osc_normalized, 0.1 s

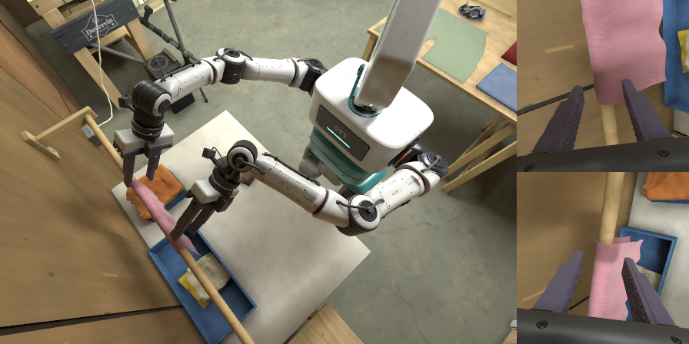R 706 -235 496, 55 2 -84, -84 -2 -55, 52. L 687 -32 486, 81 2 -59, -59 -3 -81, 50. Base. Camera 611 214 1152, -24 -35 -91, -78 62 -4

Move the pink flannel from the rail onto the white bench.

[0.033, 0.000, -0.040, 0.000, 0.000, 0.000, 0.19, 0.045, 0.000, -0.032, 0.000, 0.000, 0.000, 0.21, 0.000, 0.000, 0.000]
